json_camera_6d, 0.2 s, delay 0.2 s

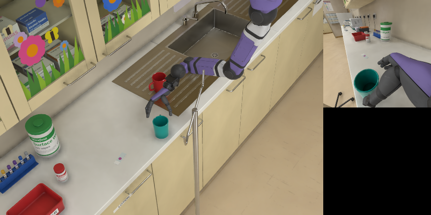R -14 35 2234, 9 99 8, -100 9 2, 93, tips 15 -10 122, 21 103 119, 4 105 123, -13 105 119, -28 102 98. Base. Camera 1703, -7 -71 -70
{"arm": {"position": [-0.014, 0.035, 2.234], "rotation": [-0.017, 0.080, -0.997, -0.996, 0.090, 0.024], "gripper": 0.093, "thumb": [0.015, -0.010, 0.122], "index": [0.021, 0.103, 0.119], "middle": [0.004, 0.105, 0.123], "ring": [-0.013, 0.105, 0.119], "little": [-0.028, 0.102, 0.098]}, "base": [0.000, 0.000, 0.000]}

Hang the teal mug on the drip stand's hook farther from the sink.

{"arm": {"position": [-0.008, 0.077, 2.235], "rotation": [-0.019, 0.082, -0.996, -0.996, 0.085, 0.026], "gripper": 0.093, "thumb": [0.015, -0.010, 0.122], "index": [0.021, 0.103, 0.119], "middle": [0.004, 0.105, 0.123], "ring": [-0.013, 0.105, 0.119], "little": [-0.028, 0.101, 0.098]}, "base": [0.000, 0.000, 0.000]}
